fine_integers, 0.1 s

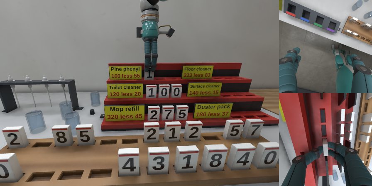R 616 -234 164, -6 2 -100, -95 31 6, 7, tips 0 -12 145, 12 12 146, -12 12 147. L 361 320 295, 0 0 -100, 0 -100 0, 126, tips 0 75 145, 12 -74 147, -12 -74 147. Base. Head -21 18. Camera 195 -33 216, 89 -34 -31, -36 -93 0
61629,-23435,16444,18169,-25151,-740,696,0,-1222,14493,1151,1176,14624,-1151,1193,14652,36133,32006,29506,-31392,-1,-72,12610,0,7515,14544,1151,-7408,14653,-1152,-7408,14653,0,0,0,-3670,3137

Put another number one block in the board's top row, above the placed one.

61608,-23432,16296,18171,-25161,-736,0,0,-340,14129,1152,438,14332,-1152,452,14357,36124,32005,29512,-31393,-1,-73,12610,0,7515,14544,1152,-7408,14653,-1152,-7408,14653,-15,5,0,-3667,3133
